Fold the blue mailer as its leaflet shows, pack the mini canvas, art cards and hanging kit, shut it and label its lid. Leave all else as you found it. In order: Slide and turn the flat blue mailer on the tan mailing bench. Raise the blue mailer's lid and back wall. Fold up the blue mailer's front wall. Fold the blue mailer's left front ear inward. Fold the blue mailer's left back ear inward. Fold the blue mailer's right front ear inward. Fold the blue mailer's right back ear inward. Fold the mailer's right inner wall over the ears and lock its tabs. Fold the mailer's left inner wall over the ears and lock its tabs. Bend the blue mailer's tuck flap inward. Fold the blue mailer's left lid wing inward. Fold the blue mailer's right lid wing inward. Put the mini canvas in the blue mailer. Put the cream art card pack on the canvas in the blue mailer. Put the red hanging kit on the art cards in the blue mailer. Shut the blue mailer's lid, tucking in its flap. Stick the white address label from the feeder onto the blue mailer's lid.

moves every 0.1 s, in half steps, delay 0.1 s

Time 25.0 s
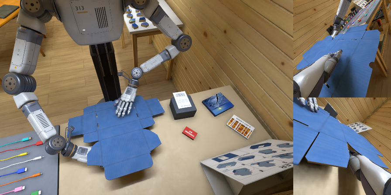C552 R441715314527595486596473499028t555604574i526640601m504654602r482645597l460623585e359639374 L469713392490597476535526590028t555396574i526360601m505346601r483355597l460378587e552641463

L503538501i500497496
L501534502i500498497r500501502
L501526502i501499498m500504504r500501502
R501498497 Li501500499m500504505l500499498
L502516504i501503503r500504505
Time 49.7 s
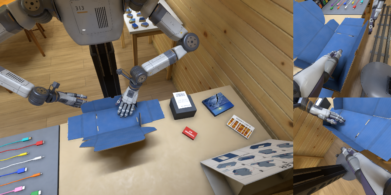C552 R400688405514537592567565464029t555604574i526643597m505653602r483645597l460623585e313607390 L473700398490592538538468587029t555396574i526357597m505346601r482356598l460377585e557631444

R482488444 Lm496507508
R496476431i500500501 Lr500500501
R515472424 Lm496507507
R533472431i501500500 Lm497506506
R554474446i501501499 Lr501503503
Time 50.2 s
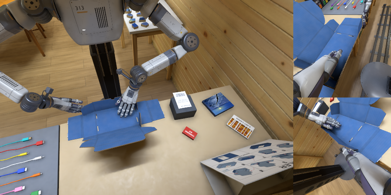C552 R398684393512537592568565465029t555604574i526643598m505653602r483645597l460623585e314606388 L473700398490592538538468587029t555396574i526357597m504346602r482355598l460377585e557631444

R569474467i502503496 Lm497508508r501500500
R578480496i502501498e537514462 Lr501503502
R577488521i502497502e535514468 Lr501501500
R565500540i502502496e529516477 Lr501500499
R552510548
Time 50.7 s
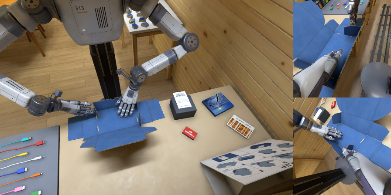C552 R414678387512537592568565465027t555604574i526640602m505653602r483645597l460623585e323610379 L473700398490592538538468587029t555396574i526357597m504347602r482356599l460377585e557631444

R536516547i502506492 Lr500499499
R521518539i502504493
R509512524i501501497
R498504501i499500499
R474490464
